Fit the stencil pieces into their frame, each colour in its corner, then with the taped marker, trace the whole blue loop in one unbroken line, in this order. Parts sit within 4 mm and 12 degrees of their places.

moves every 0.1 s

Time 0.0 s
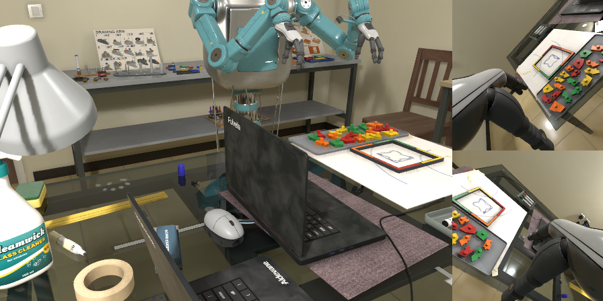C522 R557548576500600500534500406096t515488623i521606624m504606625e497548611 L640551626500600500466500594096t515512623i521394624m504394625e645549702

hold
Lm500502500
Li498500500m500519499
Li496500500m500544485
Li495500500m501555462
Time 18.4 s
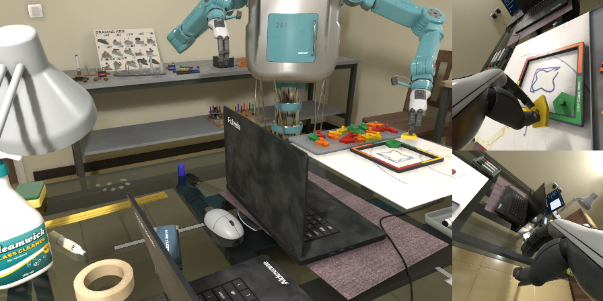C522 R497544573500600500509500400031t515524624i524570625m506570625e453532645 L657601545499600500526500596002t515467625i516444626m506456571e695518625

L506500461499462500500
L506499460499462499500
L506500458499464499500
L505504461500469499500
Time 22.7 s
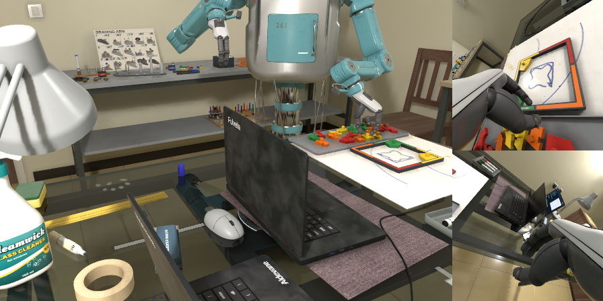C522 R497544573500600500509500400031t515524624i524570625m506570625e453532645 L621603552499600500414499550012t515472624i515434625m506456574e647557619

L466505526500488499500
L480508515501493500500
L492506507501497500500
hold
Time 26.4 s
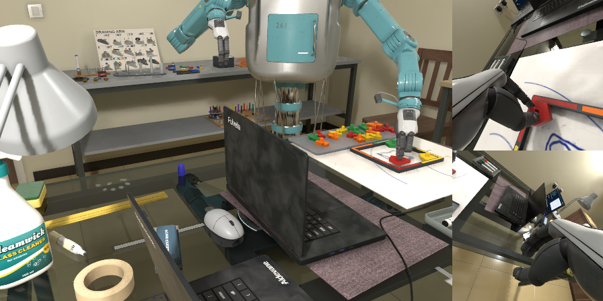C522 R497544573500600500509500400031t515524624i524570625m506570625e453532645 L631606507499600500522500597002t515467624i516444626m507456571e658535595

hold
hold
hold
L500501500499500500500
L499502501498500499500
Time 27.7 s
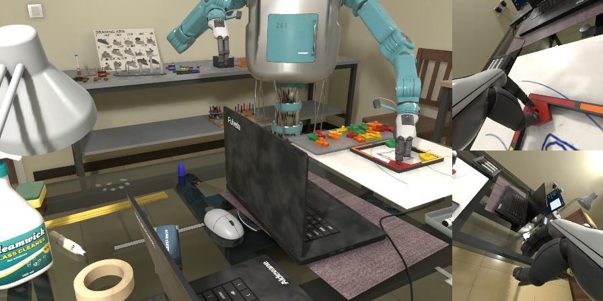C522 R497544573500600500509500400031t515524624i524570625m506570625e453532645 L630610506500600498523502597002t515467624i516444626m507456571e655537595

hold
hold
Lt500498500
L500499500t500499500i500501500
L500498500t500501500i500499500
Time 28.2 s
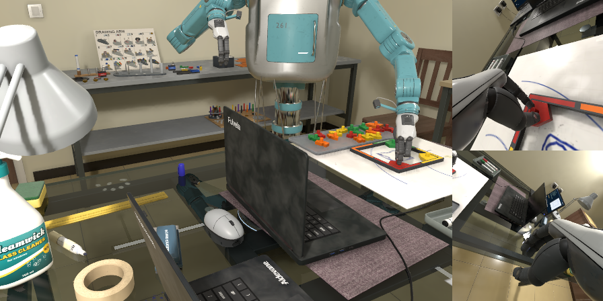C522 R497544573500600500509500400031t515524624i524570625m506570625e453532645 L630610506500600498523502597003t515468624i516444626m507456571e655537595

L500497500i500498500
L500492500t500502500i500498500
L501486502t500503500i499497500
L502477509500499500500t500505500i499493500m500500501
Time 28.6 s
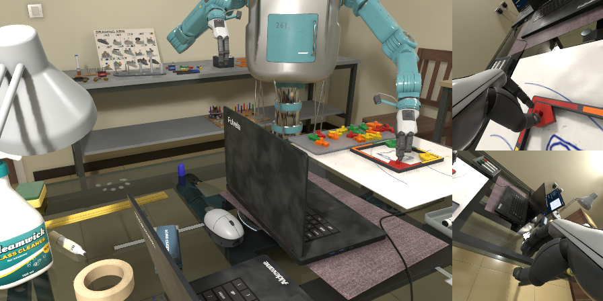C522 R497544573500600500509500400031t515524624i524570625m506570625e453532645 L630605507500600498523502597007t515471624i516441626m507456571e657536596

L504471519500497500500t500503500i499493500m500500502
L508474536500492500500t500501500
L511481552501487500500m500500502
L512490562501483501500i500499500
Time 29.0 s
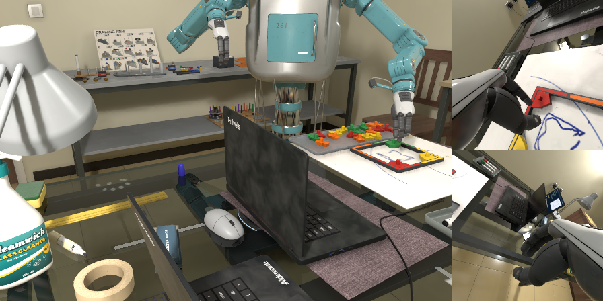C522 R497544573500600500509500400031t515524624i524570625m506570625e453532645 L633596520501600498512502599012t515473624i515435626m507456573e673536607

L513495564501481501500e535497542
L513499565501480500500e529495539
L514501565501479500500
L514502565501478501500
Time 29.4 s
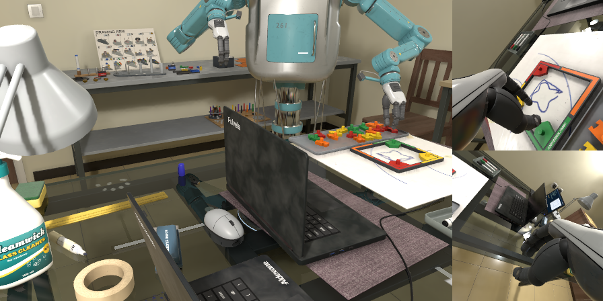C522 R497544573500600500509500400031t515524624i524570625m506570625e453532645 L639595551500600498480502598012t515473624i515435626m507456574e685534625

L513501565501477501500
L513501565501477500500
L514502564502478499500e511492529
L514503564502479500500e510490528
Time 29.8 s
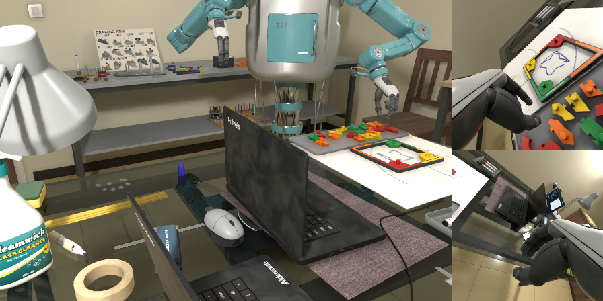C522 R497544573500600500509500400031t515524624i524570625m506570625e453532645 L645595577500600499450501587012t515473624i515435626m507456574e691531639

L514507564502480500500e508492529
L513515559501483500500e503497529
L511521550501486499500e500501526
L506523533501490499500
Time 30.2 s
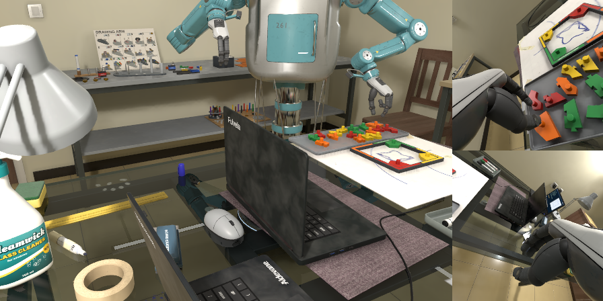C522 R497544573500600500509500400031t515524624i524570625m506570625e453532645 L649601600500600499432500573012t515473624i515435626m507456574e694529650

L503520515501494500500
L501512505
hold
hold
hold
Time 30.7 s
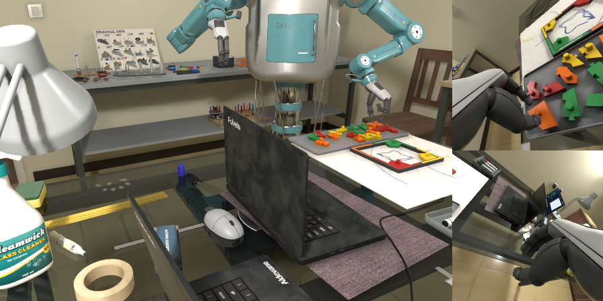C522 R497544573500600500509500400031t515524624i524570625m506570625e453532645 L650605602499600500429500571012t515473624i515435626m507456574e692531654

L500506500t500495500i500506500
L500511500
L500511500t500495500i501506500
L500507500t500496500i501506500
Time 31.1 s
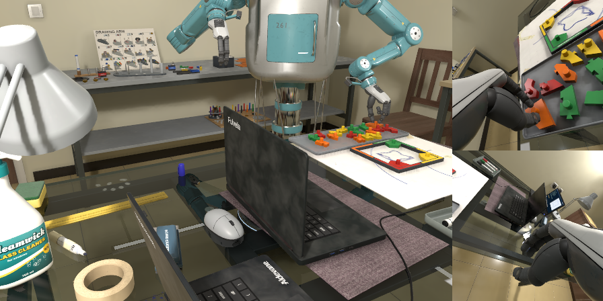C522 R497544573500600500509500400031t515524624i524570625m506570625e453532645 L650608602500600500429500571005t515468624i516440626m507456574e691533654

Lt500496500i501506500
L500501500t500496500i500503500
Lt500498499i500504498
Lm500501498
